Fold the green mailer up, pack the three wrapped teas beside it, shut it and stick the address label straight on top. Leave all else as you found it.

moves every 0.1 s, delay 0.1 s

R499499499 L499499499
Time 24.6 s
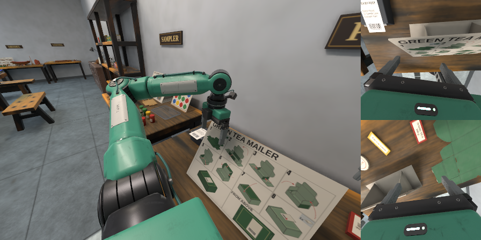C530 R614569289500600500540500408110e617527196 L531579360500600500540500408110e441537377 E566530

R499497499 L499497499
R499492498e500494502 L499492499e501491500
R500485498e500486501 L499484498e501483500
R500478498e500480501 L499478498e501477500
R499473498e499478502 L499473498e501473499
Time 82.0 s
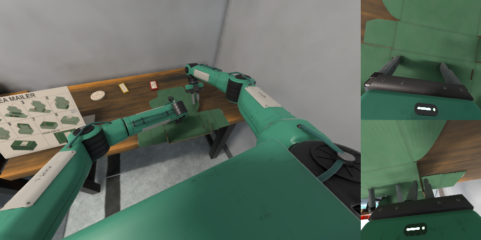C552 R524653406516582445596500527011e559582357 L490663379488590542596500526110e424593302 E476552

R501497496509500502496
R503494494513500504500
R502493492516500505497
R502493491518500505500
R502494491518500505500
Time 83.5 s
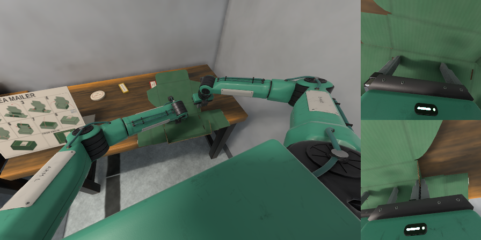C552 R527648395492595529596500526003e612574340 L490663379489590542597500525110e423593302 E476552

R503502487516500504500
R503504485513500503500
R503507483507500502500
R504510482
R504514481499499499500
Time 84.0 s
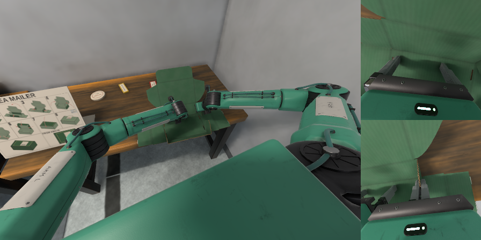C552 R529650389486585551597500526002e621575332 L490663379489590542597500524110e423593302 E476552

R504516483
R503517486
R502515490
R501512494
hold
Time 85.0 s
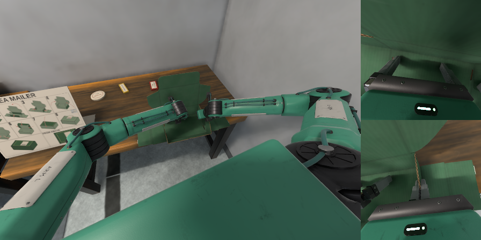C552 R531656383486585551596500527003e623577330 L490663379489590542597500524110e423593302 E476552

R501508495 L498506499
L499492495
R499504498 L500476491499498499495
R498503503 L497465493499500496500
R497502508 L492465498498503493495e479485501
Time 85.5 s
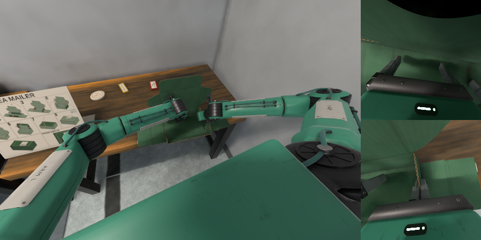C552 R531658381486585551596500527003e623577329 L490657377490591541597499526105e421592302 E476552

R496502515 L484465503497505490500e471485498
R495502521 L477463505496505487495e464488493
R495502523 L467471502497505484500e455498485
R494502523 L460481499498506483495e451504478
R494502522 L455490497498505482500e451508473
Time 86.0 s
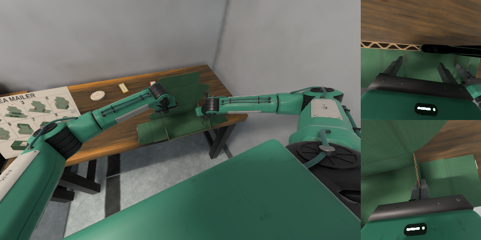C552 R529658390486585550596500527003e620578332 L479641378513592536596479518090e404586299 E476552

R495502522e487501511 L453493497499505482495
R496502518 L453495497499505482500
R498502514499500499500 L455497498499505483495
R499504509493501498500 L459500501498504483500
R500506505487501496500 L463505504497503482495
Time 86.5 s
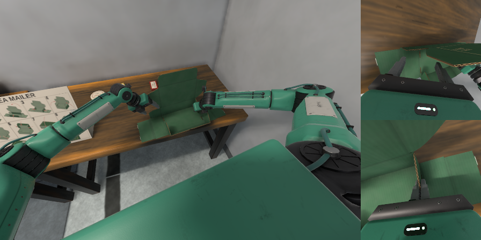C552 R527658399486586549596500527003e616578336 L456638378544584531586451511081e382591284 E476552

R500509503483501495500 L467510509496502482500
R500510503482501495500 L471514511496502482495
R501512502482502495500 L474514512496502483500
R501513500484501495500 L474514511496502483495
R501512499489500497500 L478511509497501486500
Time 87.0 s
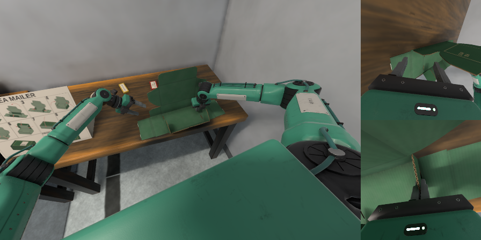C552 R527661400494597524597500525002e608578342 L440644383570568523567427512065e382600279 E476552

R501512498 L483510507498501489495
R501510499 L491504504499501494500
R501510499 L497500501499500498495
R501512499
R501514499 L500500500500500500495
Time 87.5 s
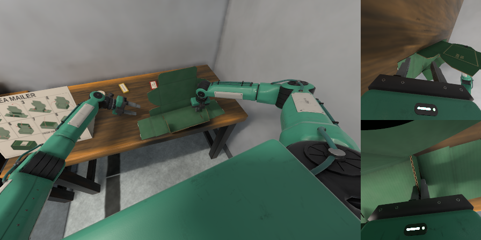C552 R527663401495598518597500525003e605579344 L434647386579558520557419514056e388602283 E476552

hold
L500500501500500500495
hold
L500500500500500500495
hold
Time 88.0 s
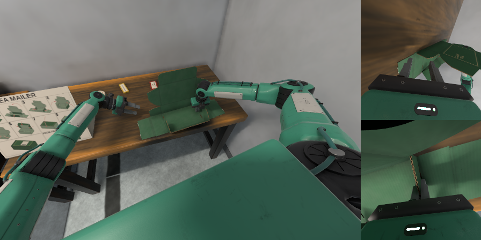C552 R527663401495598518597500525003e605580344 L434647386579558520557419514040e388602283 E476552

L500500500500500500495
hold
L500500500500500500495
hold
L501500500500500500495
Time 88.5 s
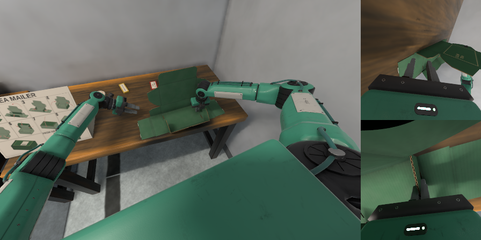C552 R527663401495598518597500525003e605580344 L434647386579558520557419514031e388602283 E476552

hold
L500500500500500501495
hold
L500499501500500500495
hold
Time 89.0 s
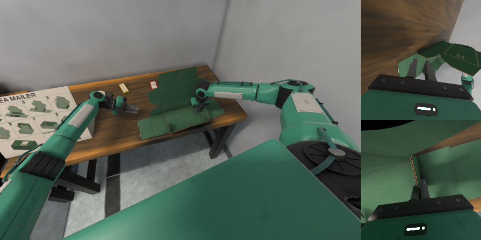C552 R527663401495598518597500525003e605580344 L434647386578559520557419514016e388602283 E476552

L501500500500500500495
hold
L500500500500500500497
hold
R501514499499501499490 L502501501500499500495
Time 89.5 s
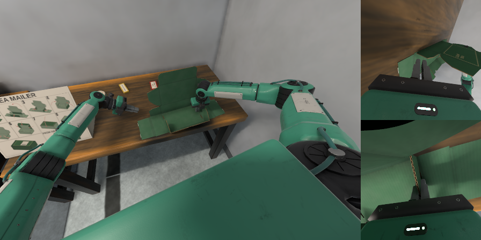C552 R527663401495598518597500525003e605580344 L434647386579559520557419514005e388602283 E476552

L517508508500494497500
L533516516501489494500
R501514499499500500500 L539519519502490495500e524514507
L533517516
L524515507505498501500
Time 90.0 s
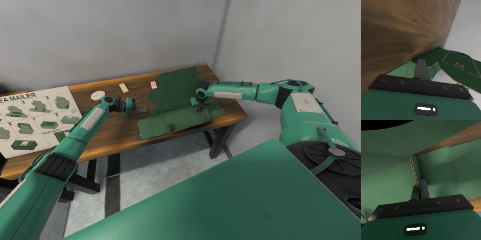C552 R527663401495598518597500525002e605580344 L446653392579554530550416519000e394607284 E476552

L518515496510499504500
L510512488514499507500
L506507485516499509500
L506503485516499511500
L508501487516498512500
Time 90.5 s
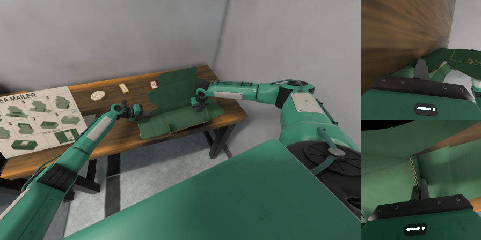C552 R527663401495598518597500525002e605580344 L453659389573554543559419502000e393614277 E476552

L511501488514497514500
L514501488512496515500
L518500490506495516500
L521500491499493516500
L524501494496491516500
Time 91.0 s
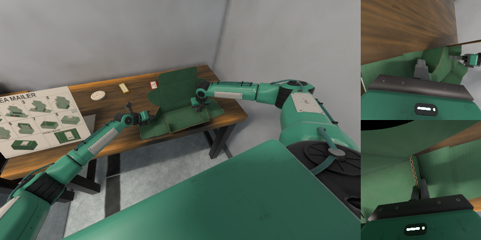C552 R527663401495598518597500525002e605580344 L460659383554561558578438492000e385615270 E476552

L527503496494490516500
L527504498493489516500
L526503502493489517500
L524503507493489517500
L521502513493490516500
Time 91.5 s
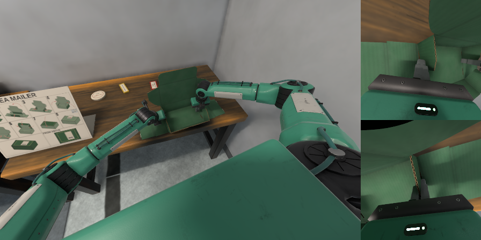C552 R527663401495598518597500525002e605580344 L473660382523578558592464513000e397614279 E476552

L517500521494491515500
L515499527496492514500
L512498531499494511500
L510498529501496507500
L505499519502498504500
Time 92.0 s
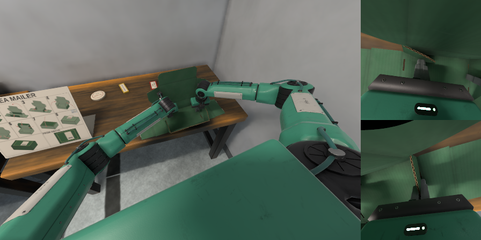C552 R526663401495598518597500525002e604580344 L481659394496584554595487528000e419607294 E476552

L501498507
L498491496500501499500e491496501
L498480488499502496500
L499469480497502494500
L498462474496503492500
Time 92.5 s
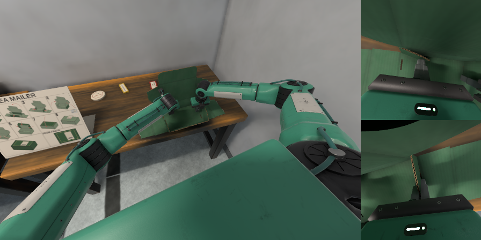C552 R526663401495598518597500525002e604580344 L482654393497584555595486527000e421604296 E476552

L489466472495503489500
L476475472494502485500e456504482
L465485473493500483500
L460491475492500483500
L458495476492500483500
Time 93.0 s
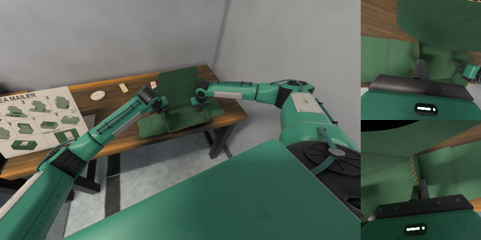C552 R526663401495598518597500525002e605580344 L472640380518587546590467527000e402606289 E476552

L458494477492499483500
R501513498499500501500 L458495476492499483500e464507467
R501512498498500502500 L458495476492500483500e466505466
R500511498498500504500 L458500477493500484500e470506465
R500511498497500505500 L458506477494499486500
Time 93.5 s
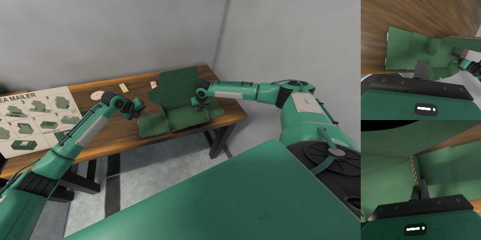C552 R527663401494598517597502525002e605580344 L451637367543583535577446534000e383610272 E476552

R500510498497500505500 L459515479495499489500
R500509498498500505500 L461524481496499492500
R500508498498499504500 L467534485497499494500
R500508498498499504500 L475538488498499495500
R500508498498500503500 L491535495499499496500
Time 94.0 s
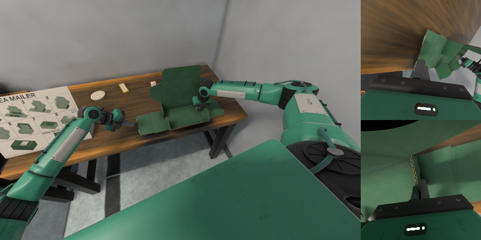C552 R527663401487598515597509525002e607580342 L432649358556577530566437540000e373615254 E476552

L504529501
L509517503
L504507501499500501500
R499508498499499501500
hold
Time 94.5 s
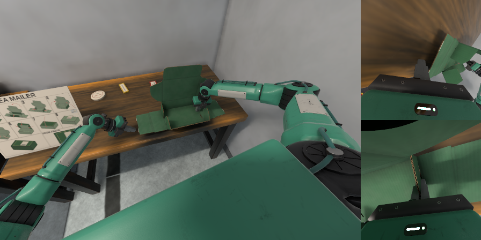C552 R527663401486598514596511524002e608580342 L432659358557576529564436541000e376619252 E476552

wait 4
L501500499
hold
hold
hold
L508503507501501500500
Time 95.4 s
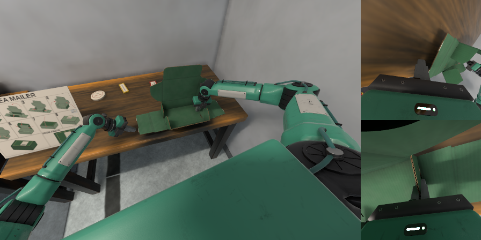C552 R527663401486598514596511525002e608580342 L432659357557577529565436542000e376619252 E476552

L516504514501502500500
L521493516500502500500
L521478513500502500500
L522465511
L527458510e505486523
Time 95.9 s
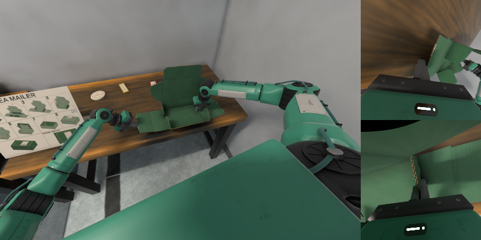C552 R527663401486598514596511524002e608580342 L440654364558576528566436539000e380619259 E476552

R499509498500500500500 L533457512499500501500
R499510498500500498500 L536463512498498502528
R500511498501499497500 L529477507496493504500
R500511498501499498500 L518493500494487506534
R500512498501499498500 L509503495493484506500
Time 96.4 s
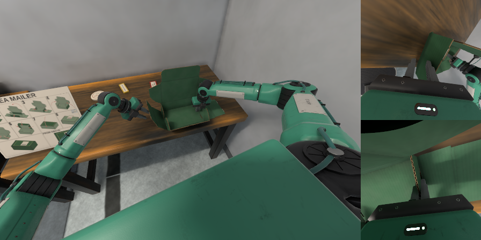C552 R527663401490598515597506524002e606580343 L454638368553580528566440546037e384612271 E476552

R500512498501499497500 L506506491493483506514
R500513498501499496500 L505506489494482505500
R501514498501500497500 L507505488494482505514
R501514498501500498500 L509505487495482505500
L509505487496482505514
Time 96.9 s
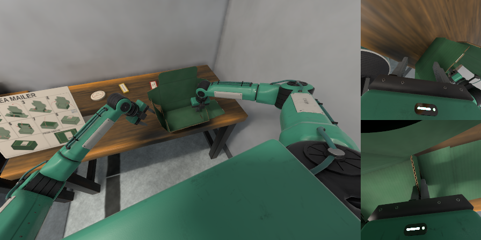C552 R527663401496598517597500525002e605580344 L457640364534588533552453571069e386614272 E476552

L510505486496482504500
L511505487497482504513
L512505487498481504500
L513505487499481504514e514508504
Re496502502 L514505487499481504500
